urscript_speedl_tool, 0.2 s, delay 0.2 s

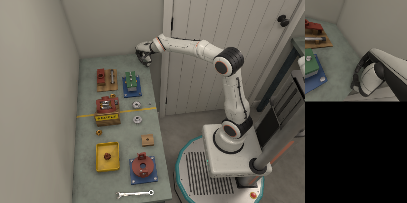R -61 1131 1123, -4 100 4, -61 -5 79, 0, tips 24 51 155, 26 78 157, 9 64 89, -15 61 79, -31 59 72. Base. Camera 1147, 0 81 59, 100 0 0

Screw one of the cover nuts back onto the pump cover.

speedl(in_tool([0.102, -0.035, -0.069, 0.03, 0.04, -0.74]), a=5)
rq_move(254)
set_thumb([0.000, 0.000, 0.000])
set_index([0.000, 0.000, 0.000])
set_middle([0.000, 0.000, 0.000])
set_ring([0.000, 0.000, 0.000])
set_little([0.000, 0.000, 0.000])
set_base([0.000, 0.000, 0.00])
